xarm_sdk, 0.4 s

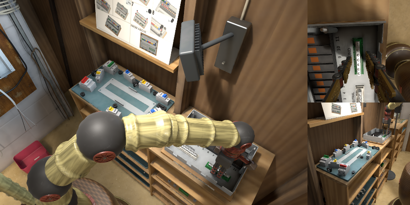R 479 -417 57, 0 0 -100, -100 8 0, 35. Base. Camera 65 -386 919, 51 35 -79, 55 -84 -1
arm.set_servo_cartesian([478.8, -416.6, 56.9, -179.8, 0.2, -94.8])
arm.set_gripper_position(226)
base.move(0.0, 0.0, 0.0)

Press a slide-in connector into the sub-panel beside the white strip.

arm.set_servo_cartesian([477.0, -389.8, 90.8, -179.9, 0.0, -101.0])
base.move(0.0, 0.1, 0.0)
